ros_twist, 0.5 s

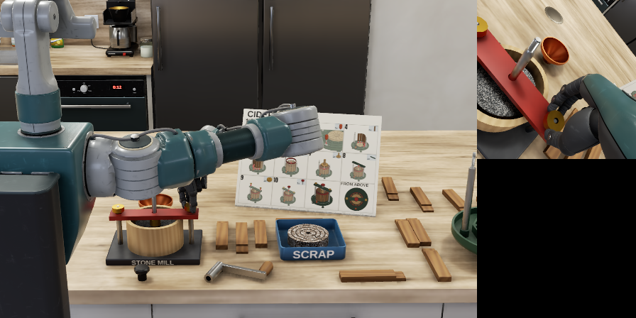R 541 -216 131, -3 -1 -100, 93 37 -3, 23, tips 13 27 124, 24 64 125, 6 66 125, -10 43 56, -22 42 51. Base. Camera -1107 -382 879, 94 2 -35, 2 -100 0

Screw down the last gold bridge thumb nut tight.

twist: {linear: {x: 0.003, y: -0.003, z: 0.001}, angular: {x: -0.04, y: -0.01, z: -1.82}}
gripper: {position: 0.008}
thumb: {thumb_x: 0.001, thumb_y: -0.011, thumb_z: 0.005}
index: {index_x: -0.001, index_y: 0.002, index_z: 0.001}
middle: {middle_x: 0.000, middle_y: 0.003, middle_z: 0.000}
ring: {ring_x: 0.000, ring_y: 0.000, ring_z: 0.000}
little: {little_x: 0.000, little_y: 0.000, little_z: 0.000}
cmd_vel: {linear: {x: 0.000, y: 0.000}, angular: {z: 0.000}}
